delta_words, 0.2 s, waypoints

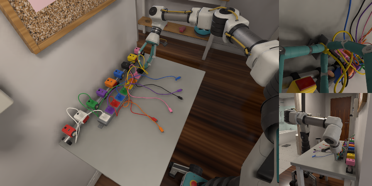R 1 644 713, -35 70 -62, -34 -71 -61, 11, tips 0 -9 196, 12 4 198, -13 4 199. Base. Camera 681, -3 79 62, 100 4 0

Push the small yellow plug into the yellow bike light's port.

R left 3 down 3 near 5 tipaway 0 close 11t500505499i499499500m500499499 B500500500
